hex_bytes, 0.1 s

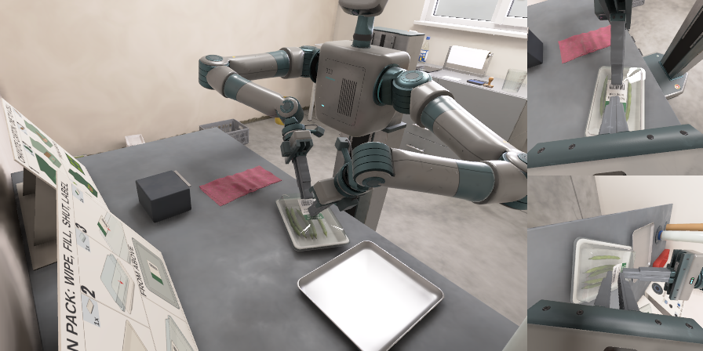R 138 493 732, 18 64 -74, 14 -77 -63, 14. L 152 500 675, -26 82 52, 90 0 44, 0. Base. Camera 567, 2 51 86, 100 -4 0

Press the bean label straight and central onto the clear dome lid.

7FC8017DA800800800E36800800800800800800FFD800800800
